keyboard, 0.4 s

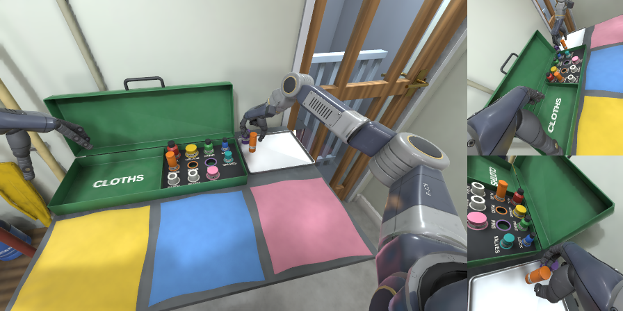R 72 421 570, 0 100 0, -84 0 55, 41, tips 14 19 124, 24 74 125, 6 74 125, -10 40 66, -21 39 60. L -386 294 313, 0 100 0, -55 0 -84, 96, tips 15 12 123, 21 -106 124, 4 -106 125, -13 -107 122, -28 -104 102. Base. Head -12 42. Camera 496, 0 67 74, 100 0 0

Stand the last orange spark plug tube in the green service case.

R> x10 thumb 1 5 0 index 0 -5 0 middle 0 -4 0
